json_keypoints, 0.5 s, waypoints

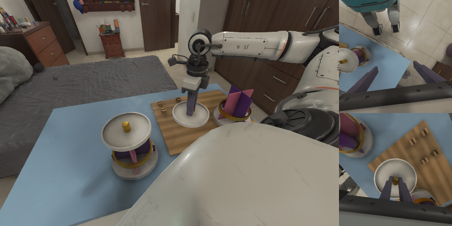R 315 -458 130, 0 0 -100, 20 -98 0, 21. L 432 88 316, 0 0 -100, 0 100 0, 128. Base. Head -52 42. Camera 122 -66 501, 46 -59 -67, -79 -61 0
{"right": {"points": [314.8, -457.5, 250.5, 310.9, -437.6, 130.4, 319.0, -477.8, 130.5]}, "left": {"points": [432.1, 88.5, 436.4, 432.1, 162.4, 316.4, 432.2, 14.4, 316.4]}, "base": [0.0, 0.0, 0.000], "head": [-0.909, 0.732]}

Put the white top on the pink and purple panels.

{"right": {"points": [256.8, -546.6, 338.8, 254.7, -537.0, 218.8, 258.7, -556.6, 218.8]}, "left": {"points": [431.9, 88.5, 436.4, 432.0, 162.4, 316.4, 432.1, 14.4, 316.5]}, "base": [-0.1, 0.0, 0.000], "head": [-0.907, 0.732]}
